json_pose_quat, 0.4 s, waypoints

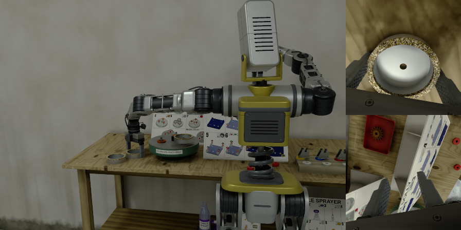R 530 -19 363, 1 0 -100, -90 -44 -1, 45. L 385 625 14, 0 0 -100, -57 -82 0, 97. Base. Camera -1278 110 594, 96 17 -21, 17 -98 -3
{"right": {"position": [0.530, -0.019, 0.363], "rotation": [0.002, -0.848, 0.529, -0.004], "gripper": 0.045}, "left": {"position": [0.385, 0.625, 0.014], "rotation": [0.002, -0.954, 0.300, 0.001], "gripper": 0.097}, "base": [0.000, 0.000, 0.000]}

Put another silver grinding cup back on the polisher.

{"left": {"position": [0.385, 0.624, 0.035], "rotation": [0.001, -0.957, 0.292, 0.001], "gripper": 0.087}}
